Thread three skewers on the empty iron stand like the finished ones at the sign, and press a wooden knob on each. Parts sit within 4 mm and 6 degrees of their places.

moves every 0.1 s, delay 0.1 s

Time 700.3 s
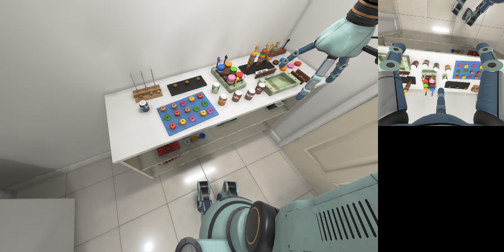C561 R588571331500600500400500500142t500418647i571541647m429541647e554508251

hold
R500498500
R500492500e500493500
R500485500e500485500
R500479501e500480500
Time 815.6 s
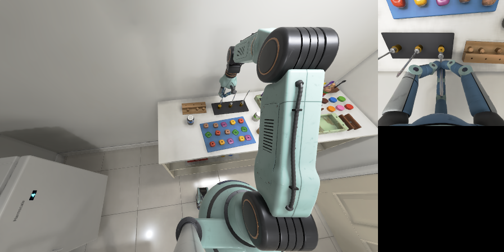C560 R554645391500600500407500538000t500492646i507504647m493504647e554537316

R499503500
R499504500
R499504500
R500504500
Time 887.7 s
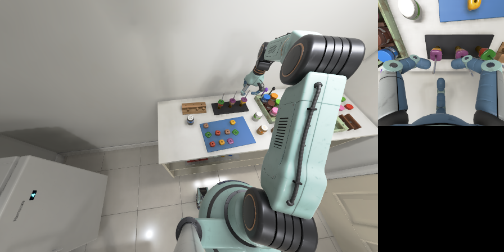C560 R589640392500600500408500538044t500470632i526515632m474515633e570539316

R457497473
R456502472
R457507472
R458511472
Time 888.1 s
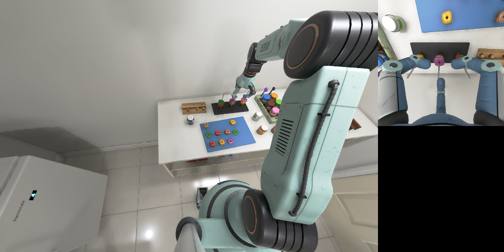C560 R571637381501600500408500538044t500470632i526515632m474515633e561528308

R459517474
R461522475
R462527476
R465530478
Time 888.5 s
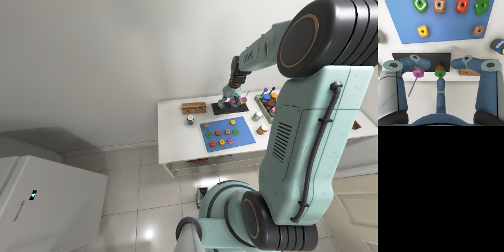C560 R553644370501600500408500538044t500470632i526515632m474515633e553524304

R466533478
R467533479
R469531480
R472528482500499501500
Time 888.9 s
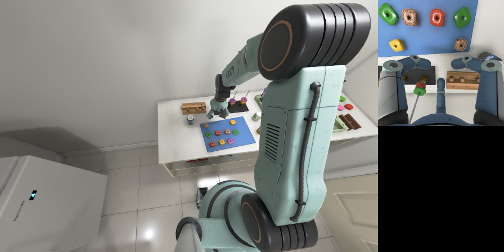C560 R538658360501600500408501538044t500470632i526515632m474515633e546527307

R478523486
R483517489
R490511493
R494506496500500500500
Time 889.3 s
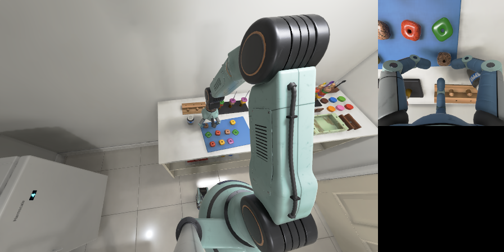C560 R528668354500600500407500538044t500470632i526515632m474515633e539531310

hold
hold
hold
hold
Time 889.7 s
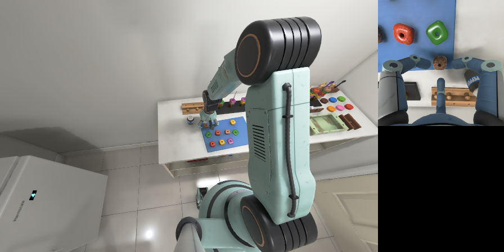C560 R527670352500600500407500538044t500470632i526515632m474515633e538532310

hold
R501505501
R502510501
R502514501
R501515500
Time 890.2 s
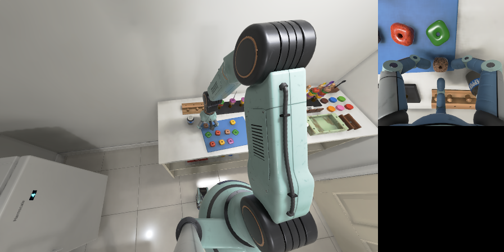C560 R527673353500600500407500538044t500470632i526515632m474515633e538533312

R500512500
R500507500
hold
hold
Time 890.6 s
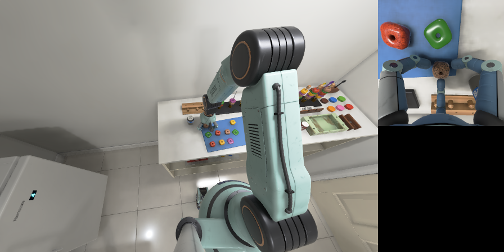C560 R528677353500600500407500538044t500470632i526515632m474515633e538536314

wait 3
Rt500506500i496498500m504498500
hold
Rm504498500
Rt500503500i496498500m504498500
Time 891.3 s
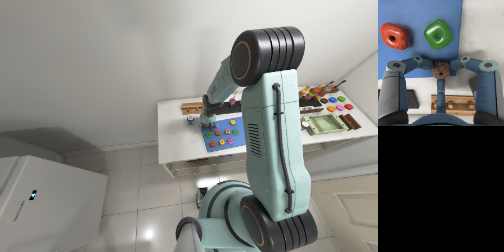C560 R528677353500600500407500538036t500475632i523513632m477514633e538537314

Rt500503500i496498500m504497500
Rm504497500
Rt500498500i500499500m501500500
Rt500500499i497498498m503499498
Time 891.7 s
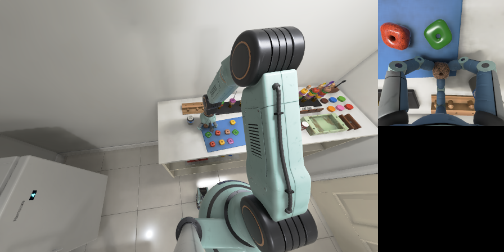C560 R528677353500600500407500538031t500477633i521512633m479512633e538536314

Rt500502498i496498497m504498497
hold
R500498500t500503498i496498498m504498498
R500493500t500503499i496498499
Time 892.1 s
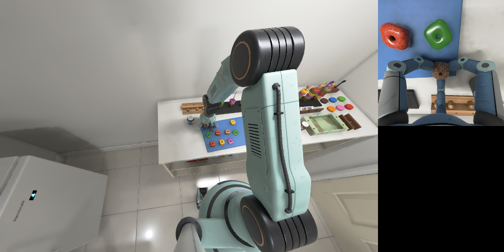C560 R528677353500600500407500538030t500476632i520511631m480511632e538537314

R501487502
R503481506
R508475513
R514470520
